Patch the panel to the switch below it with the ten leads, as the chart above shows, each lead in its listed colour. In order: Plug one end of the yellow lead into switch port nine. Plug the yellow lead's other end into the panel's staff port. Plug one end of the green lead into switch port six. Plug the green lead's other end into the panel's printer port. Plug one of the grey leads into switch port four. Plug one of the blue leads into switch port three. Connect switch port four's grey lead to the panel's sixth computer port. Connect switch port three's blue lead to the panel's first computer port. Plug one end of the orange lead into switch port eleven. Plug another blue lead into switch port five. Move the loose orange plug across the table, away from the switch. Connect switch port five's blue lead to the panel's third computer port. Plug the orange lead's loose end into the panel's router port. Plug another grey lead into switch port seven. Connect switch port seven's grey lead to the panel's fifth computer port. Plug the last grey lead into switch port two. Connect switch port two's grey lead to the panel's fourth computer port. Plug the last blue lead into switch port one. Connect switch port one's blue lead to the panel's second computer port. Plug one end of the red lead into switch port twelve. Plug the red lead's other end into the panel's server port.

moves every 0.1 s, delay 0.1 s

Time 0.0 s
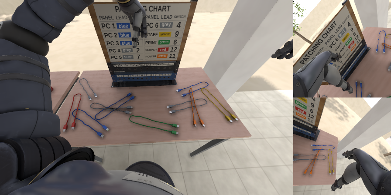C549 R598534312500600500530500595096t515488623i521606624m504606625r487607622l472604602e634526234 L492537364500600500470500405096t515512623i521394624m504394625r487393622l472396602e415525324 E518550

hold
R500498500 L500498500
R500492500e500492500 L500492500e500492500
R500484500e500484500 L500484500e500484500
R499478499e500479500 L500478499e500479500
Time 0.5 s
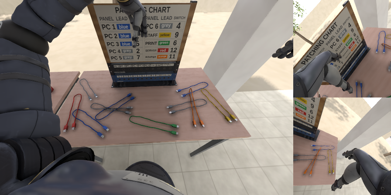C549 R598534312500600500530500595096t515488623i521606624m504606625r487607622l472604602e634526234 L492537364500600500470500405096t515512623i521394624m504394625r487393622l472396602e415526324 E518550

R499474499e499477501 L499474499e501477500
R500476500e499478501 L499476500e501478500
R500480500e500480500 L500480500e500480500
R500480500e500480500 L501480500e500480500
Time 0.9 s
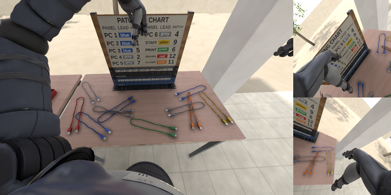C549 R598532312500600500530500595096t515488623i521606624m504606625r487607622l472604602e634526234 L492535364500600500470500405096t515512623i521394624m504394625r487393622l472396602e415525324 E518550

R500480500e500480500 L500480500e500480500
R500481500e500481500 L500481500e500481500
R500482500e500482500 L500482500e500482500
R500482500e500482500 L500482500e500482500
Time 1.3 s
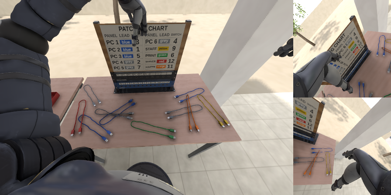C549 R598532312500600500530500595096t515488623i521606624m504606625r487607622l472604602e634526234 L492535364500600500470500405096t515512623i521394624m504394625r487393622l472396602e415525324 E518550

R500483500e501482499 L500483500e499482500
R500489500e502485498 L500488500e498485500
hold
hold
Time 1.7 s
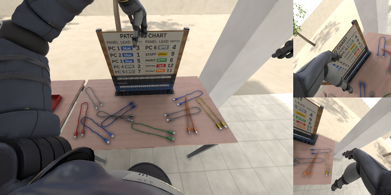C549 R598534312500600500530500595096t515488623i521606624m504606625r487607622l472604602e634526234 L493537364500600500470500405096t515512623i521394624m504394625r487393622l472396602e415525324 E518550

R500499500
hold
hold
hold
R499500500
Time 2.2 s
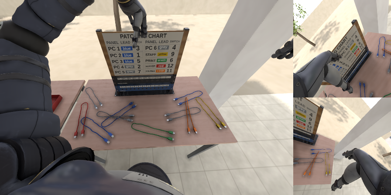C549 R598534312500600500530500595096t515488623i521606624m504606625r487607622l472604602e634526234 L492537364500600500470500405096t515512623i521394624m504394625r487393622l472396602e415525324 E518550

R497501502500499502500
R494502503501498504500
R491503505502498505500
R488504506502497506500
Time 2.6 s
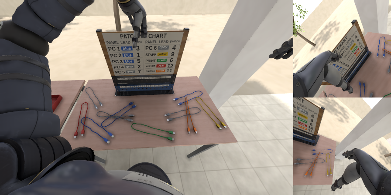C549 R596534313497600500529500596096t515488623i521606624m504606625r487607622l472604602e634526234 L492537364500600500470500405096t515512623i521394624m504394625r487393622l472396602e415525324 E518550

R485504507502496508500
R483504508502496510500
R481504508502496512500e502511506
R478503508503495514500e502513507
